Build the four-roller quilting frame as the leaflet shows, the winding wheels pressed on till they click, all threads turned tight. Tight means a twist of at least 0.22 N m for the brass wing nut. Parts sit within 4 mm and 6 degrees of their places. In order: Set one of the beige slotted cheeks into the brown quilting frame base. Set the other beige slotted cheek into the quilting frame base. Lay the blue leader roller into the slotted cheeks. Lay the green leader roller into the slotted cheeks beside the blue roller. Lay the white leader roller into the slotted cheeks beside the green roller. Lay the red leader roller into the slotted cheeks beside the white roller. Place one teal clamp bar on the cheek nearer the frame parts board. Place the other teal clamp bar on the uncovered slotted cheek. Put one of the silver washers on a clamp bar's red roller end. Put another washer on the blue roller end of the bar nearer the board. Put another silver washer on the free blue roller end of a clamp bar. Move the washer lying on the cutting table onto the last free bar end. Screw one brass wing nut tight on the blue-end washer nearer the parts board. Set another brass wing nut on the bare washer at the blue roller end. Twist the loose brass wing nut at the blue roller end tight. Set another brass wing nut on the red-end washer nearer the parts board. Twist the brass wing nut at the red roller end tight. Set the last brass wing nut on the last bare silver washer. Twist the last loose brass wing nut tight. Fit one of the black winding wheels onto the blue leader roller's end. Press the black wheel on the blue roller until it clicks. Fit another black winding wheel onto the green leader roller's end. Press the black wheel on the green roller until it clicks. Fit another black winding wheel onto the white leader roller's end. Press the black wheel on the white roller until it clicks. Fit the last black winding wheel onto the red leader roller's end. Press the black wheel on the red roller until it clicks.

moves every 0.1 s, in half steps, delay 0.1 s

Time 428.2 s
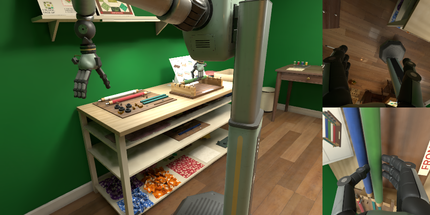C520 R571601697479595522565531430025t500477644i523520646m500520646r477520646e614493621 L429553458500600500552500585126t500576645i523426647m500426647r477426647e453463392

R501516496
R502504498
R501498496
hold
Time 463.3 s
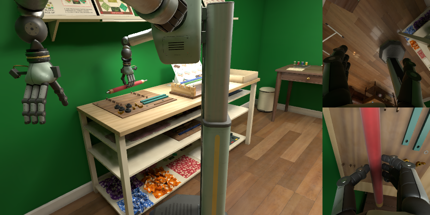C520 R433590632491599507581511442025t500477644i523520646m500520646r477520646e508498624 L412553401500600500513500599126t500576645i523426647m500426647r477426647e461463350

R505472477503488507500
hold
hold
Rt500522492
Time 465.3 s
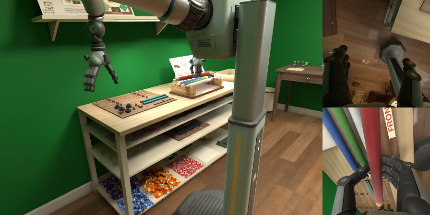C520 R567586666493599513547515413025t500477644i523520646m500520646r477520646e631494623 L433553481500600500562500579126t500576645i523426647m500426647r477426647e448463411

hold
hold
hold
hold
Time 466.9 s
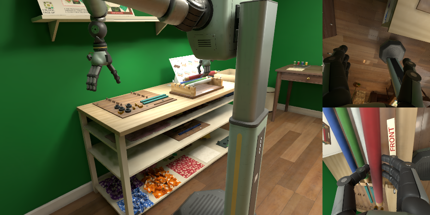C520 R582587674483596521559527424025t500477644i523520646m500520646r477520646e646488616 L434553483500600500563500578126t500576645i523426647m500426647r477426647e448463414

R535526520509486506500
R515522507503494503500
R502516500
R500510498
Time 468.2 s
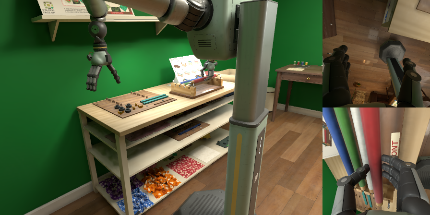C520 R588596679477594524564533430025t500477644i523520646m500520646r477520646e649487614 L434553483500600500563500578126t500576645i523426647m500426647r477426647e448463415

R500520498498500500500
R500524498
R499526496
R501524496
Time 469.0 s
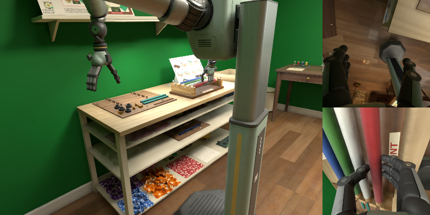C520 R588606679477595522564532430025t500477644i523520646m500520646r477520646e646492616 L434553483500600500563500578126t500576645i523426647m500426647r477426647e448463414

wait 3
R500496498500500500500
hold
hold
Ri500489497r500489496
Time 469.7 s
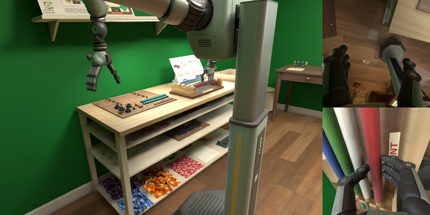C520 R588606679477595522564532430025t500477644i523520646m500520646r477520646e646492616 L434553483500600500563500578126t500576645i523426647m500426647r477426647e448463415

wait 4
R501500496t500514495i500492497m500492497r500492497
R501504496t500504499i500498500m500498500r500498500
Rt500499500i500501500m500501500r500501500
hold
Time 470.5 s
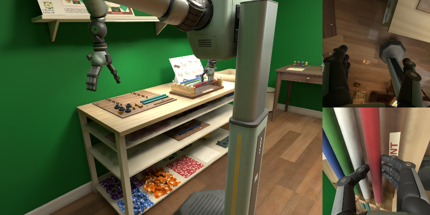C520 R588606678476594523564533430027t500475645i523520646m500520646r477520646e646492616 L434553483500600500563500578126t500576645i523426647m500426647r477426647e448463415

R500504498i500501500m500501500r500501500
Rt500500499i500501500m500501500r500501500
R503492495t500498500i500503500m500503500r500503500
R506478491t500498500i500503500m500503500r500503500
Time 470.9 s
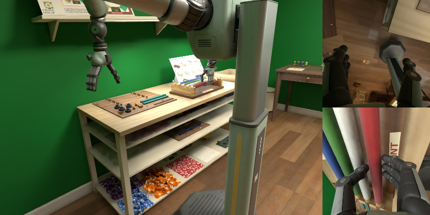C520 R588607679476595522564532430030t500474645i523521647m500522647r477522646e646492617 L434553483500600500563500578126t500576645i523426647m500426647r477426647e448463415

R508456492t500498500
R506438489t500501500i500499500m500499500r500499500
R492428482497504497500t500501500i500499500m500499500r500499500
R472432469491508494500t500506498i500496499m500496499r500497499
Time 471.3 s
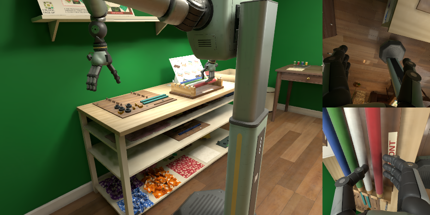C520 R589597677477595523564532430033t500473645i523523647m500523647r477523646e649487614 L434553483500600500563500578126t500576645i523426647m500426647r477426647e448463414

R448448458486512489500t500502500i500499500m500499500r500499500
R433470449485514486500t500502500i500499500m500498500r500499500
R440486456487514487500t500507498i500496499m500496499r500496499
R456492468490510492500t500500501i500501500m500501500r500500501
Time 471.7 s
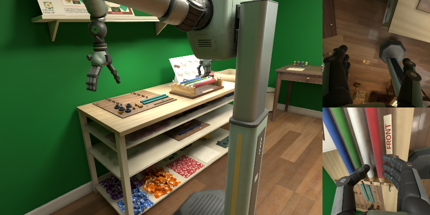C520 R578587668486598515559521422028t500476644i523522646m500521646r477522646e646488616 L434553483500600500563500578126t500576645i523426647m500426647r477426647e448463415

R480496481
R496498491498502498500r500502501
hold
hold
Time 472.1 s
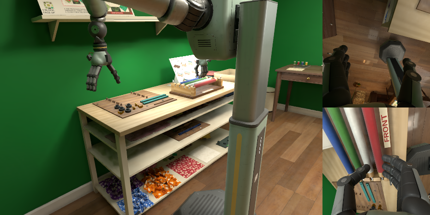C520 R574587665490599513557516419028t500476645i523522646m500522646r477522647e642492619 L434553483500600500563500578126t500576645i523426647m500426647r477426647e448463414

R498500498
hold
R498500498
R498500498
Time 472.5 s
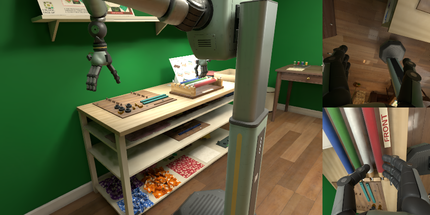C520 R574587665490599513557516419029t500476645i523522646m500522646r477522647e641492619 L433553483500600500563500578126t500576645i523426647m500426647r477426647e448463414

hold
hold
hold
B503503508
B510510523
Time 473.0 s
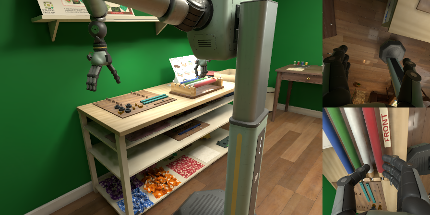C520 R573587665490599513557516420029t500476645i523522646m500522646r477522647e641492619 L434553483500600500563500578126t500576645i523426647m500426647r477426647e448463414

B518517541
B524522553
B527525560
B526526559
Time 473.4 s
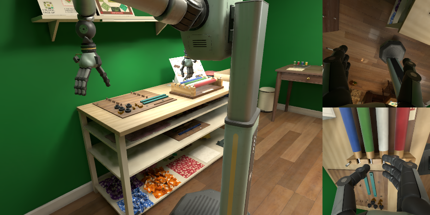C520 R539587662488599511567516428029t500476645i523522646m500522646r477522647e617492625 L424553464500600500552500585126t500576645i523426647m500426647r477426647e448463400

B522522550
B515515536
B506506517
hold
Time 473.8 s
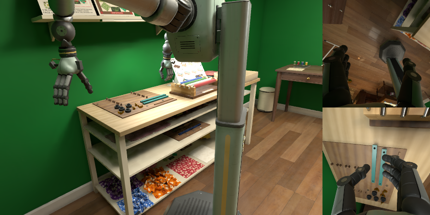C520 R503587653488599510576516437029t500476645i523522646m500522646r477522647e583492628 L416554442501600501540499591126t500576645i523426647m500426647r477426647e449463380

R509504506498500502500
hold
hold
hold
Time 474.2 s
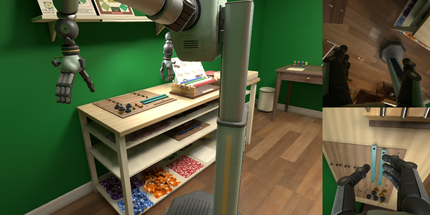C520 R505587655487599509576516437029t500476645i523522646m500522646r477522647e581492628 L418553443500600500540500591126t500576645i523426647m500426647r477426647e450463380

hold
hold
hold
hold
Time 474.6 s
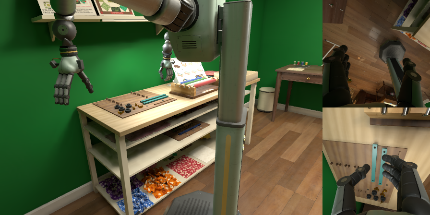C520 R504587654487599509576516437029t500476645i523522646m500522646r477522647e581492628 L417553442500600500540500591126t500576645i523426647m500426647r477426647e449463380

R491502486497504497500
R476508468495508493500
R461526453492510490500
R455548445490512488500
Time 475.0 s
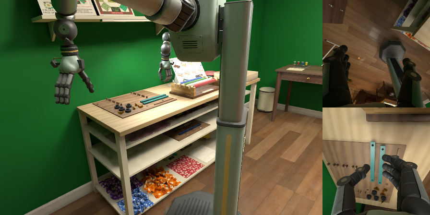C520 R501589650491599507574511434029t500476645i523522646m500522646r477522647e578495629 L417553443500600500540500591126t500576645i523426647m500426647r477426647e449463380

R460570448490512488500
R470580459492510490500
R480572469493506492500
R490548481497504497500
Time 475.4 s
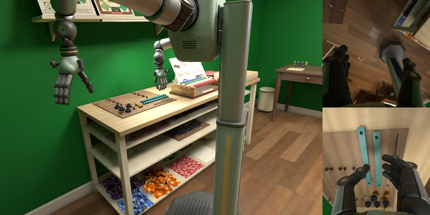C520 R493604640500600500569500428029t500476645i523522646m500522646r477522647e563506629 L417553442500600500540500591126t500576645i523426647m500426647r477426647e449463380

R496528489
R501512496
R502504500
hold
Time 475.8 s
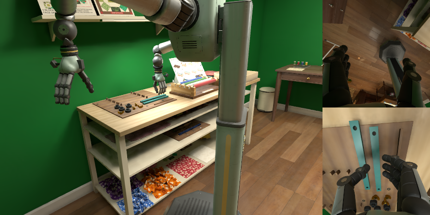C520 R492610638500600499569499427029t500476645i523522646m500522646r477522647e559510627 L417553442500600500540500591126t500576645i523426647m500426647r477426647e450463380

hold
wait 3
R504496499
hold
hold
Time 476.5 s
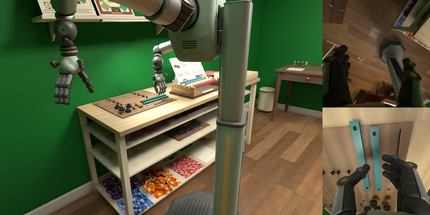C520 R492610638500600499569499427029t500476645i523522646m500522646r477522647e559510627 L417553442500600500540500591126t500576645i523426647m500426647r477426647e450463380

hold
R497506493
R492516488498500500500
R489528485
R488534487498500500500
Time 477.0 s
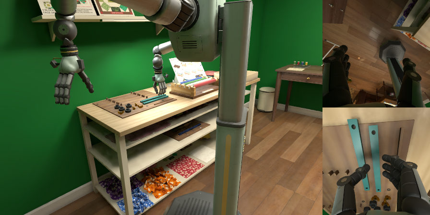C520 R491612637500600499569499427029t500476645i523522646m500522646r477522647e558511627 L417553442500600500540500591126t500576645i523426647m500426647r477426647e450463380

R494530490
R497520495
hold
hold
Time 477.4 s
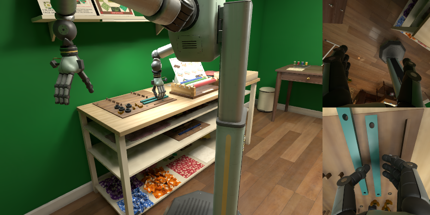C520 R489618635501600498569498427029t500476645i523522646m500522646r477522647e555515626 L417553442500600500540500591126t500576645i523426647m500426647r477426647e449463380

R502498498
hold
hold
R500502500
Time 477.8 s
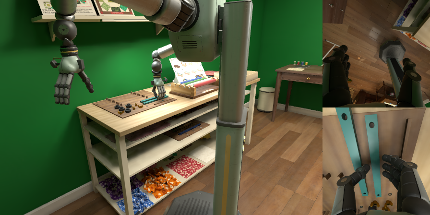C520 R489618635501600498569498427029t500476645i523522646m500522646r477522647e555515626 L417553442500600500540500591126t500576645i523426647m500426647r477426647e450463380

R500506500
R502508498
R502508498
R502508498
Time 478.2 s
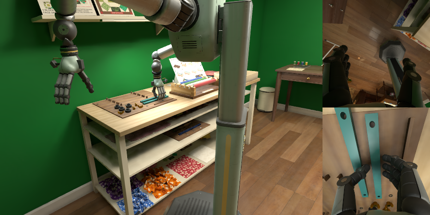C520 R489620635501600498569498427029t500476645i523522646m500522646r477522647e555515625 L417553442500600500540500591126t500576645i523426647m500426647r477426647e450463380

R502508498
R502508498
R502498498
hold
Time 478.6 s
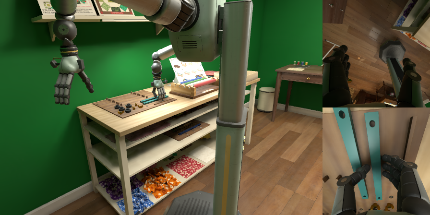C520 R489621635500600498569498427028t500476645i523522646m500522646r477522647e554516625 L417553442500600500540500591126t500576645i523426647m500426647r477426647e450463380

hold
hold
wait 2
R502500498t500502500i500498500m500498500r500497500
R502502498t500506500i500495500m500494500r500495500
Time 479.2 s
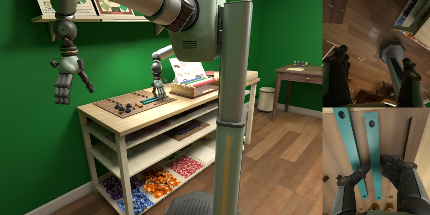C520 R489621635501600498569498427029t500476645i523522646m500522646r477522647e554516625 L417553442500600500540500591126t500576645i523426647m500426647r477426647e450463380

Rt500509500i500491500m500491500r500495500
R502502498t500505500i500494500m500496500r500495500
Rt500505500i500496500m500495500r500495500
Rt500501500i500499500m500499500r500497500
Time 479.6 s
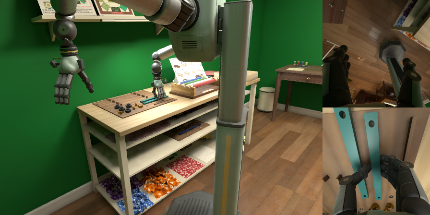C520 R489621635500600498569498427019t500480645i523517647m500517647r477517647e554516625 L417553442500600500540500591126t500576645i523426647m500426647r477426647e450463380

Rt500510496i500496498m500495498r500496498
Rt500518493i500491497m500491497r500492497
R502500498t500525488i500488495m500488495r500489495
R503492497t500523489
R502472498i500488496m500488496r500488496
R502450500t500522490
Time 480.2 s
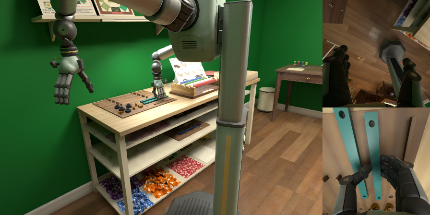C520 R489621635501600498569498427016t500482644i523516646m500516646r477516647e555516625 L417553442500600500540500591126t500576645i523426647m500426647r477426647e449463380

R500424498m500487495r500488495
R500402498e509456514
R504394499498502500500e511440517
R510398500498508500500e509436516
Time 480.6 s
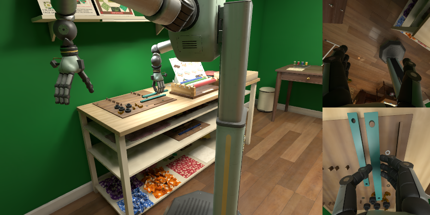C520 R489605636500600498569498427016t500482644i523516646m500516646r477516646e558509628 L417553442500600500540500591126t500576645i523426647m500426647r477426647e450463380

R525420506498518500500e524444511
R542448513498528500500e538456506
R559474519500540498500e547466502
R569490523500550498500e554478497
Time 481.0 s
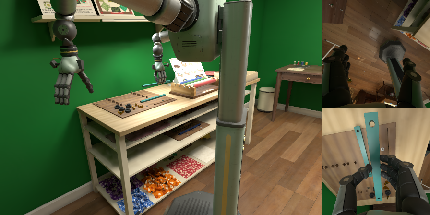C520 R494588637500600497559498419016t500482644i523516646m500516646r477516646e564496630 L417553442500600500540500591126t500576645i523426647m500426647r477426647e450463380

R574498525500554500500
R574498525500552500500
R572496526500550498500
R572496526500552498500
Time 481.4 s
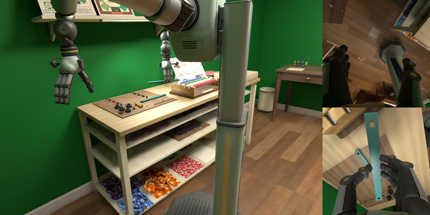C520 R509587643500600498524498403016t500482644i523516646m500516646r477516646e578492629 L417553442500600500540500591126t500576645i523426647m500426647r477426647e450463380

R573498524500552500500
R573498524500550500500
R574498525500552500500
R573498524500552500500
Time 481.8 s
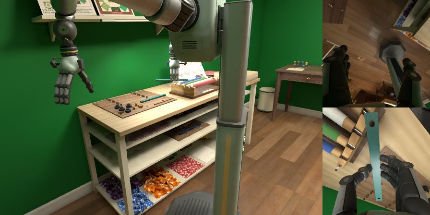C520 R525587649500600498484498401016t500482644i523516646m500516646r477516646e589487626 L417553442500600500540500591126t500576645i523426647m500426647r477426647e449463380

R574496525500552498500
R571496524500550498500
R569498523500548500500
R563500520500544500500
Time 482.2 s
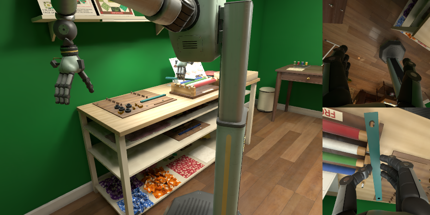C520 R541587654500600498448499415016t500482644i523516646m500516646r477516646e598482623 L417553442500600500540500591126t500576645i523426647m500426647r477426647e449463380

R548502515500534500500
R531502507500522500500
R514504503
R504508499
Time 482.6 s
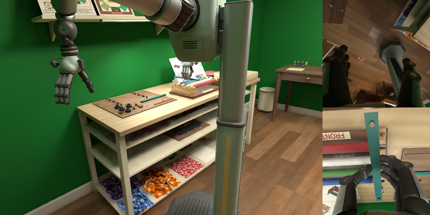C520 R551588658500600498428498431016t500482644i523516646m500516646r477516646e602479620 L417553442500600500540500591126t500576645i523426647m500426647r477426647e449463380

hold
R500500498
hold
hold
R491498496
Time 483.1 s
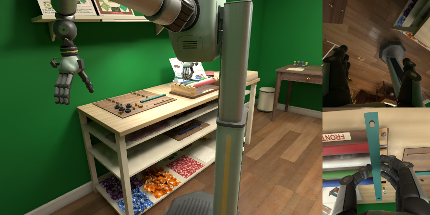C520 R551589658500600498427499432016t500482644i523516646m500516646r477516646e602479620 L417553443500600500540500591126t500576645i523426647m500426647r477426647e449463380

R479500495
R469506493502502502500t500521491i500487495r500488496
R467510493
R477508493500500502500
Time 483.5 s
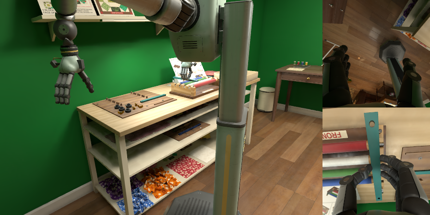C520 R547590658499600498427498432016t500482644i523516646m500516646r477516646e600480621 L417553442500600500540500591126t500576645i523426647m500426647r477426647e449463380

R489506495
hold
hold
hold
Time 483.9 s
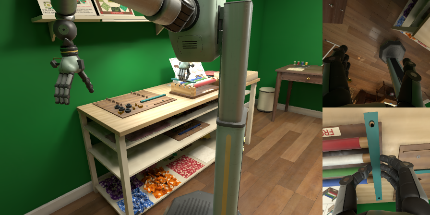C520 R544592657499600498427498432016t500482644i523516646m500516646r477516646e598482622 L417553443500600500540500591126t500576645i523426647m500426647r477426647e449463380

R500500498
R500504498
R500508498
R502510498
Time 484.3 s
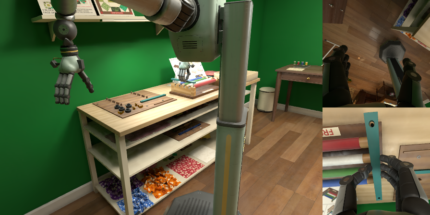C520 R544593657499600498427498432016t500482644i523516646m500516646r477516646e598482622 L417553442500600500540500591126t500576645i523426647m500426647r477426647e449463380

R503510497504500501500
R501508494508500500500
R499506494511500498500
R499508494508500500500
